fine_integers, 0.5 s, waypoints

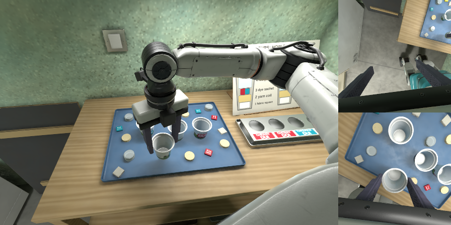R 397 -152 108, 0 0 -100, 1 -100 0, 72. L 342 279 426, 0 0 -100, 0 -100 0, 128. Base. Head -28 43. Camera 143 -39 494, 65 -34 -68, -47 -88 0
39724,-15222,10752,31382,153,31,7232,34178,27873,42583,31404,21,15,12800,0,0,0,-4890,7510

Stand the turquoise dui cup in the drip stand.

36300,-30837,15614,30800,-5948,-17,7176,34158,27847,42588,31409,23,19,12800,-3,2,-4,-4879,7508
